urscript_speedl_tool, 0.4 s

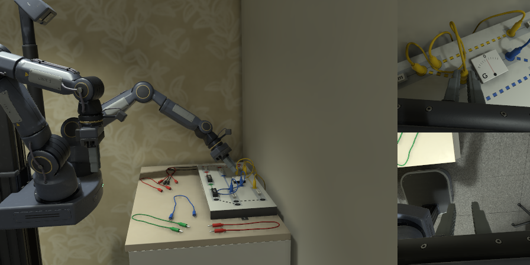R -309 305 1061, 0 100 0, 8 0 -100, 25. L 142 497 1614, 59 76 -27, -42 0 -91, 11. Base. Camera 1371, -1 20 98, 100 3 0

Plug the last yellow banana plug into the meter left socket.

speedl(in_tool([0.000, 0.000, 0.000, 0.00, 0.00, 0.00]), a=5) # right
rq_move(197) # right
speedl(in_tool([-0.020, 0.002, 0.018, -0.01, -0.03, -0.01]), a=5) # left
rq_move(255) # left
set_base([0.000, 0.000, 0.000])
